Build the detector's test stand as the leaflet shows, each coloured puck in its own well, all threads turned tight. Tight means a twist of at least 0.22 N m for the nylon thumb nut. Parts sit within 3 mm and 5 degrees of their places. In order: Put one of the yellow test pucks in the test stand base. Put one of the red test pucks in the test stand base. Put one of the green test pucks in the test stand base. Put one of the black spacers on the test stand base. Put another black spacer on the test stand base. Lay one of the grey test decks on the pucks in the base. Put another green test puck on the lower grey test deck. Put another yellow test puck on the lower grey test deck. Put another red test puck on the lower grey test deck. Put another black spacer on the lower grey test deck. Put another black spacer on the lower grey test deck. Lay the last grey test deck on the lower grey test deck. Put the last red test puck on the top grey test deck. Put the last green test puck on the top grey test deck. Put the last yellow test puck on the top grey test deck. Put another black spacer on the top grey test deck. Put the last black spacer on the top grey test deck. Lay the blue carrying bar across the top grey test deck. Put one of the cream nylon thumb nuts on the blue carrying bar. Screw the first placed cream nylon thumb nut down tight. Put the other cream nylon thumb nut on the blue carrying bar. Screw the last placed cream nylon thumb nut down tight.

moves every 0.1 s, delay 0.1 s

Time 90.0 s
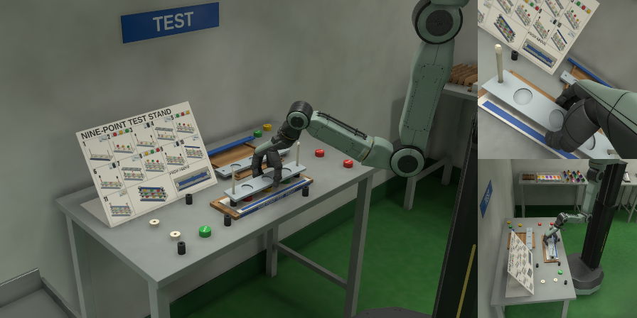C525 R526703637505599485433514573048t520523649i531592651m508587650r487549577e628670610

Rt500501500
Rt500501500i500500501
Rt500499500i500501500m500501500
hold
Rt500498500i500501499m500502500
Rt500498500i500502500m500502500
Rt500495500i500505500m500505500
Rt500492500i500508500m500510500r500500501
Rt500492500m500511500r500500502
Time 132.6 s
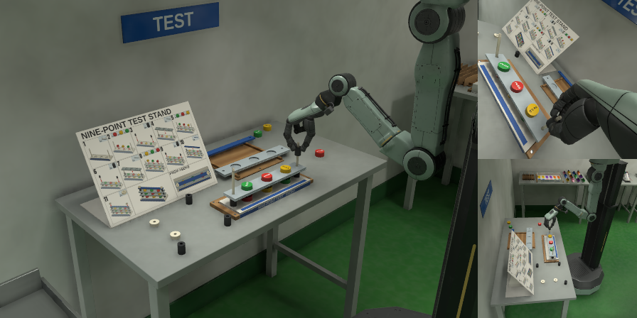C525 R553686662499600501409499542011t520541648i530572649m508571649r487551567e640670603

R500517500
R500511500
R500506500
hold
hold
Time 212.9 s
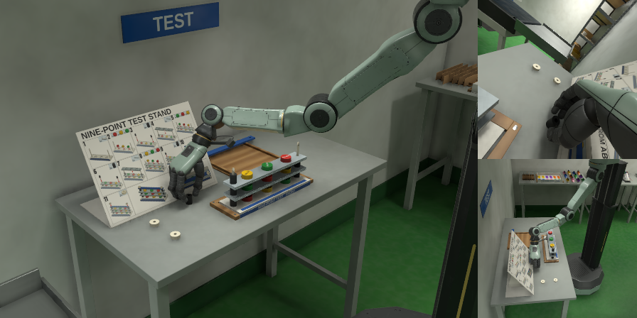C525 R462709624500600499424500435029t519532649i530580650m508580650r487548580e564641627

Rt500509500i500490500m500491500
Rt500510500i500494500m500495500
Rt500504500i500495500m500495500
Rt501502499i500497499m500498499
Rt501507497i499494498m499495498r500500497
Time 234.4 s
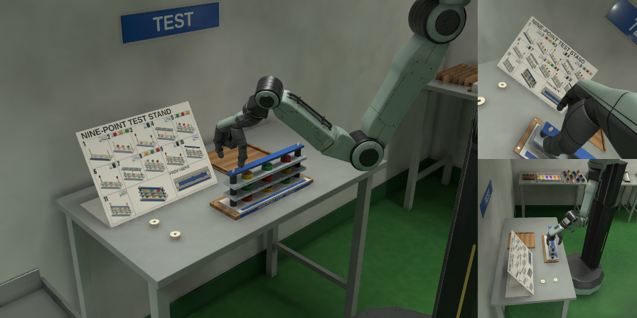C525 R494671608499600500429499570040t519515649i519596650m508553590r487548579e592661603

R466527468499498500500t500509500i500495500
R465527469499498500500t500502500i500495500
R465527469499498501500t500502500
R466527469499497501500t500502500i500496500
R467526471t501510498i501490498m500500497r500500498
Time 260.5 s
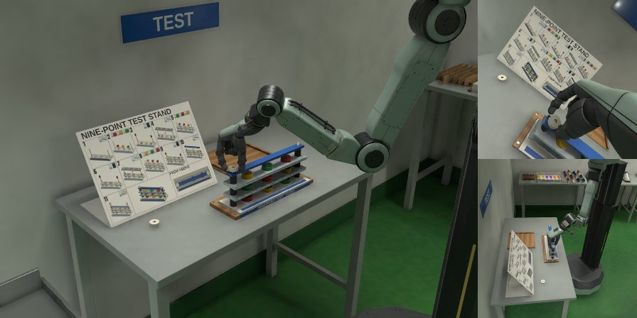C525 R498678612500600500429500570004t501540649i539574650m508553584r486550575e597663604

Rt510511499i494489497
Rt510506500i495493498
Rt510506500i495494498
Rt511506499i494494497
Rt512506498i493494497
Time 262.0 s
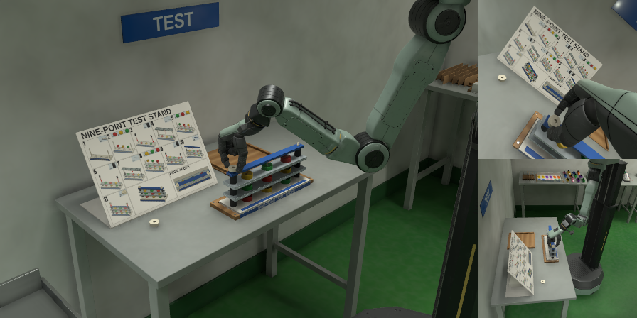C525 R498678612500600500429500570017t518532649i523582650m508553584r486550575e597663604

Rt483507500i515493500
Rt488509499i512491499
Rt496510499i504492499
Rt505511499i497490498
Rt509511499i494489498
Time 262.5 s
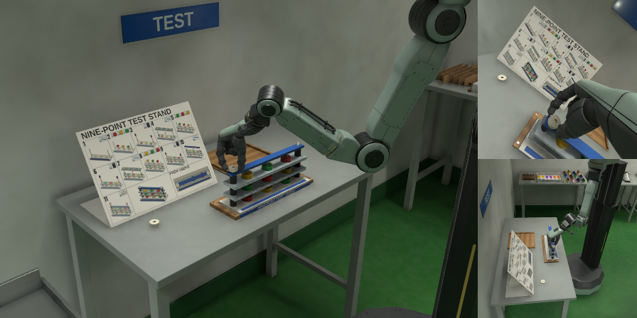C525 R498678612500600500429500570001t502543649i537571650m508553584r486550575e597663604

Rt511507500i495492498
Ri495493498
Rt511506499i495493497
R500501500t512507498i494493497
Rt513507498i493493497
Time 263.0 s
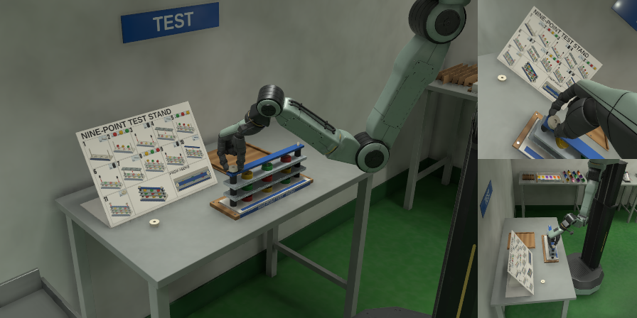C525 R498678612500600500429500570003t505541649i534572650m508553584r486550575e597663604

Rt513508498i492493497
Rt514509497i493492496
Rt514511497i494490497
Ri496489497
Rt504500500i496500500
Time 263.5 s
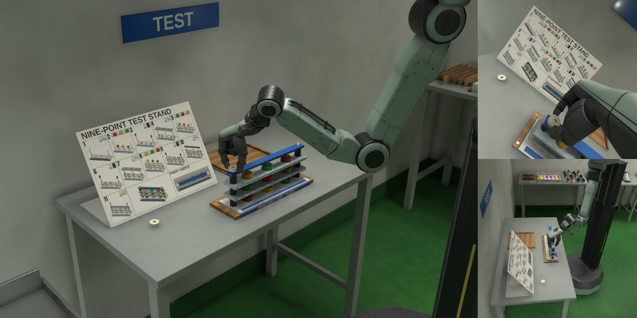C525 R498678612500600500429500570011t517535649i523578650m508553584r486550575e597663604

Rt502497500i499503500
Rt500496499i500504499
Rt497498499i504503499
Rt489501500i510500500
Rt484506500i515495500
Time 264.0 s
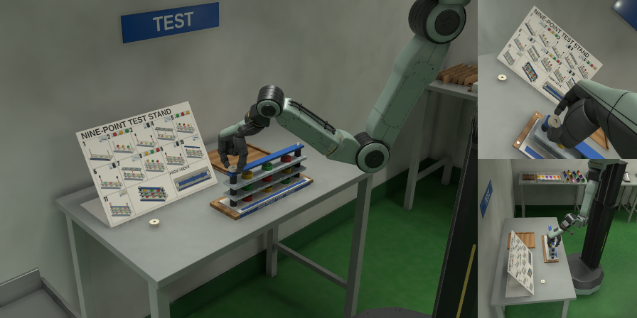C525 R498678612500600500429500570017t518532649i523582650m508553584r486550575e597663604

Rt484509500i514492500
Rt492509500i507491500
Rt502510499i500490499
Rt509512499i495489498
Rt510511499i494489497
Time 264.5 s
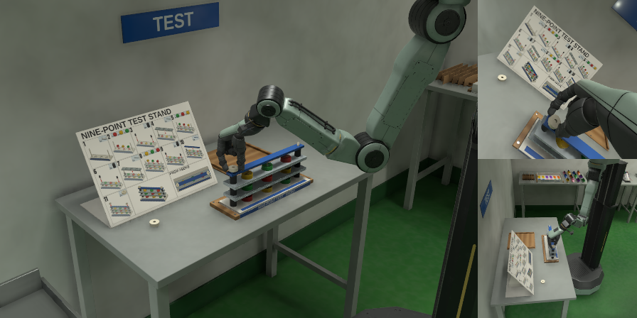C525 R498678612500600500429500570000t502543649i537570650m508553584r486550575e597663604

Rt510506500i495493498
Rt511506500i495494498
Rt512506499i494494497
Rt512507498i493494497
Rt513507497i493493497
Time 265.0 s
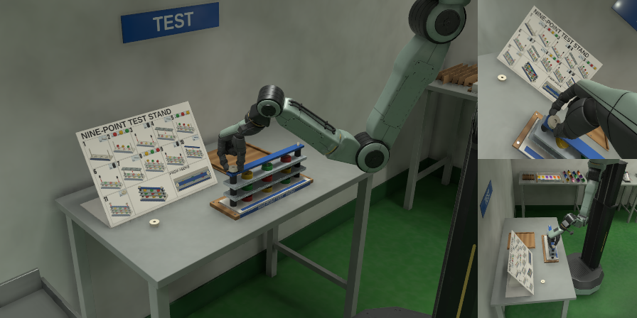C525 R498678612500600500429500570004t507540650i533573650m508553584r486550575e597663604

Rt513508497i493492497
Rt512510497i493491497
Rt511511497
hold
Rt503498500i498503500
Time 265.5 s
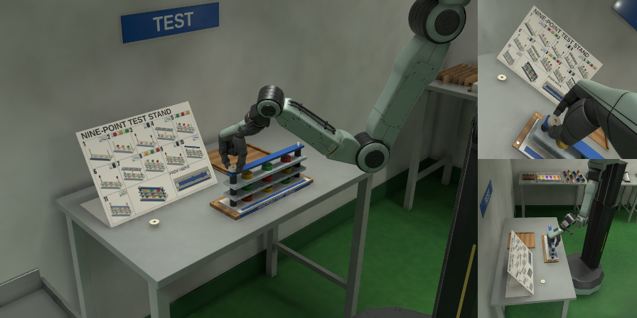C525 R498678612500600500429500570011t518535649i521577650m508553584r486550575e597663604

Rt501496500i499506500
Rt499496500i501505500
Rt493499500i508502500
Rt486504500i514497500
Rt483508500i515492500
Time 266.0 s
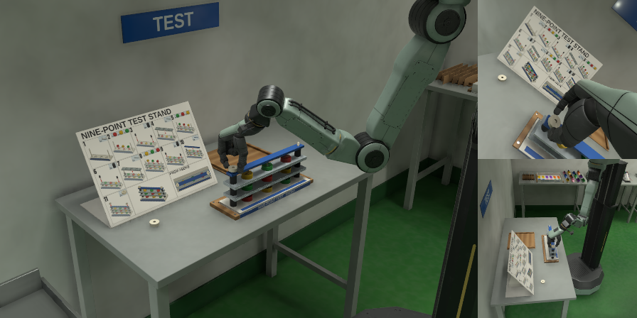C525 R498678612500600500429500570016t512532650i529581650m508553584r486550575e597663604

Rt488509499i510491499
Rt498510499i502491499
Rt507511499i496490498
Rt510512499i494489498
Rt510507500i495493498
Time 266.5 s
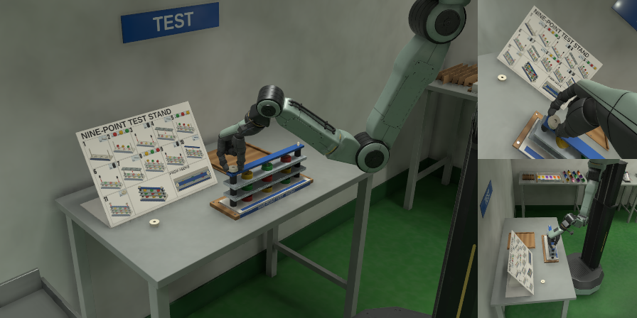C525 R498678612500600500429500570000t503543649i536570650m508553584r486550575e597663604

Rt510506500
Rt511506499i495494497
Rt512506498i494494497
Rt513506498i493494497
Rt513508497i492493497
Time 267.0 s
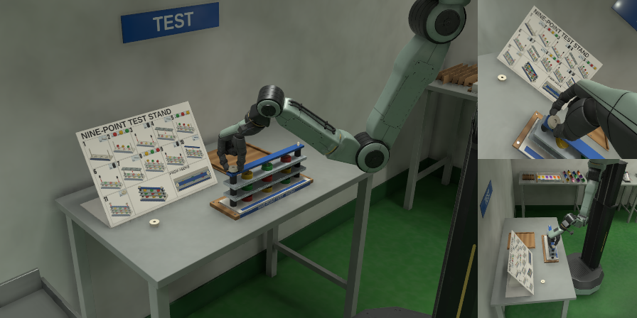C525 R498678612500600500429500570005t507540649i532574650m508553584r486550575e597663604

Rt513509497i493492497
Rt512511497i494491497
Rt511512497
Rt505500500i497502500
Rt503497499i499504500
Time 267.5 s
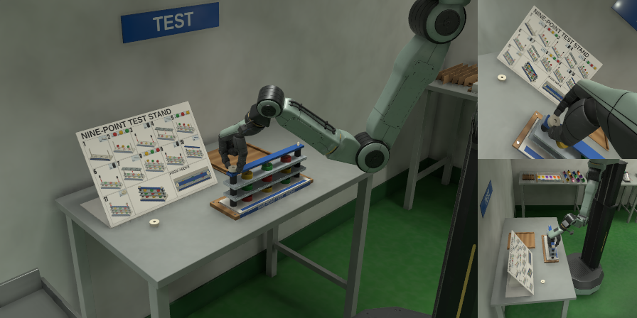C525 R498678612500600500429500570012t518534649i521578650m508553584r486550575e597663604

Rt501497499i500504500
Rt496498500i505502500
Rt488502500i511499500
Rt484507500i516494500
Rt486509500i514492500
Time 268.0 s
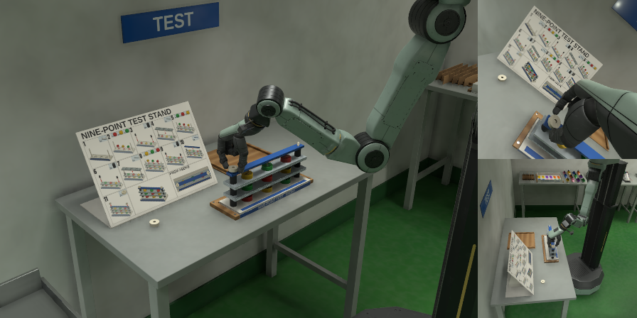C525 R498678612500600500429500570014t508534649i532580650m508553584r486550575e597663604

Rt494509500i506491499
Rt503511499i497490498
Rt509512499i493489497
Rt511508500i494492498
R500500500
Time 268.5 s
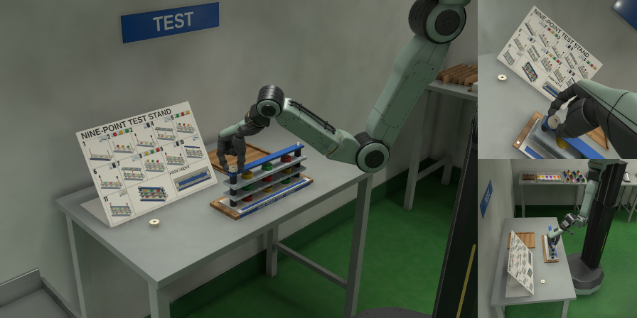C525 R498678612500600500429500570001t503542649i536571650m508553584r486550575e597663604

Rt511507499i495493498
Rt511507498i494493497
Rt513507498i493493497
Rt514508498i493493497
Rt514509497i493492497
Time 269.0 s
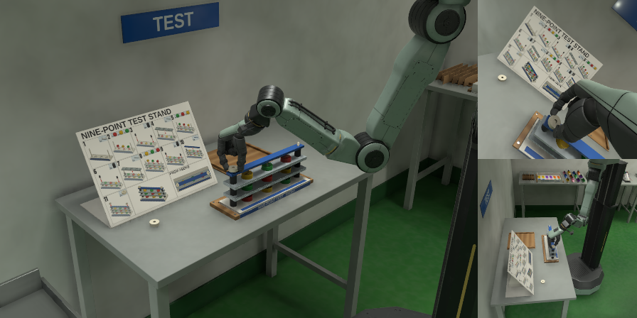C525 R498678612500600500429500570007t508538649i530575650m508553584r486550575e597663604

Rt513511497i494490497
Rt511512497i496489497
Rt504500500i497500500
Rt502498499i499503499
Rt500496499i499505499
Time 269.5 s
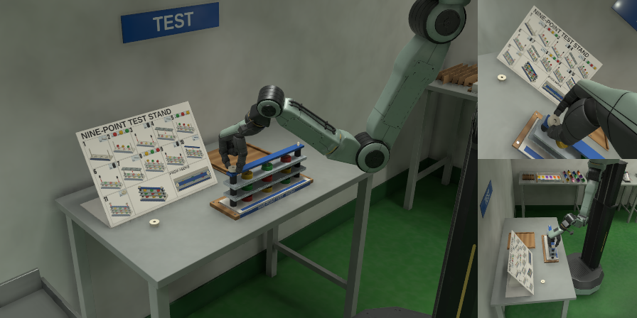C525 R498678612500600500429500570013t519534650i521579651m508553584r486550575e597663604

Rt498497500i502503500
R500500500t491500500i508500500
Rt485505500i514495500
Rt484509500i515492500
Rt490509500i509492500
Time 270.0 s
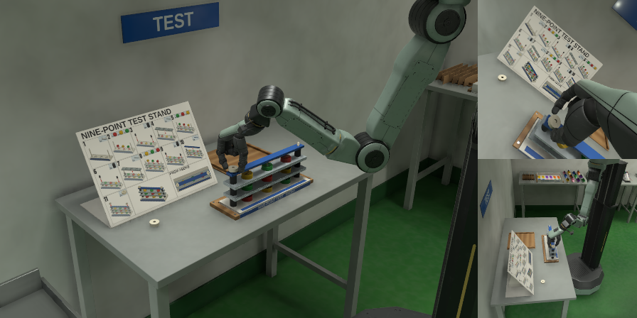C525 R498678612500600500429500570013t507534649i532579650m508553584r486550575e597663604

Rt500510499i501491499
Rt508512499i495489498
Rt510511498i494489497
Rt510506500i495493498
Rt510506500
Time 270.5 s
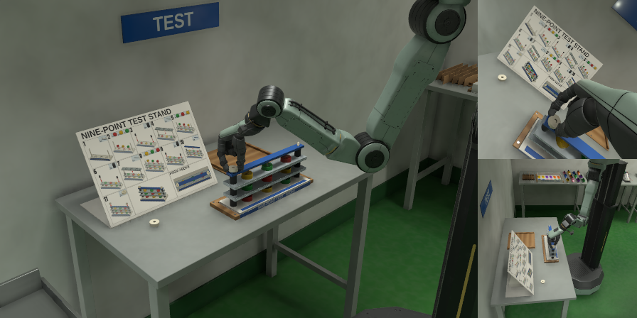C525 R498678612500600500429500570000t503543649i536570650m508553584r486550575e597663604

Rt511506499i494494497
Rt512507498i494494497
Rt513507498i493493497
Rt513508497i493492497
Rt513509497i494491497
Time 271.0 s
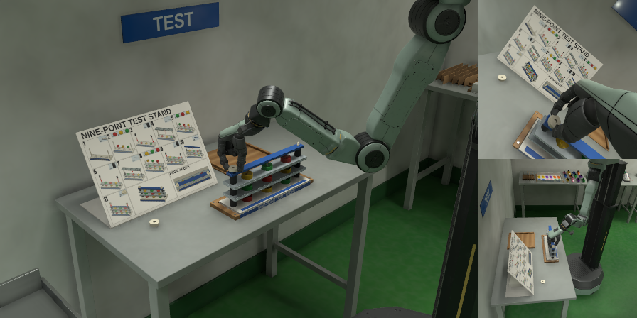C525 R498678612500600500429500570007t510538649i529575650m508553584r486550575e597663604

Ri495491497
Rt509512497i497490497
Rt503499500i497503500
Rt502496499i499505500
Rt501496499i501505500
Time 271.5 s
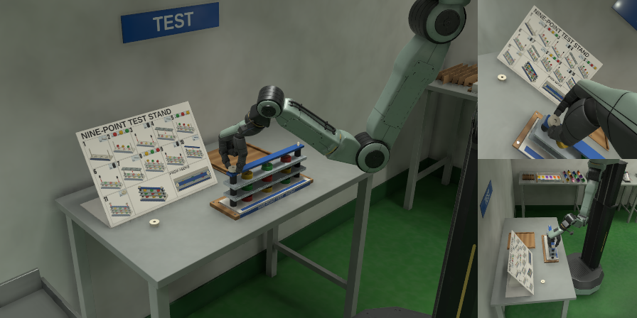C525 R498678612500600500428500570013t518534649i521579650m508553584r486550575e597663604

Rt494498500i506502500
Rt487503500i512498500
Rt483508500i515493500
Rt488510500i512491500
Rt496509500i504491499
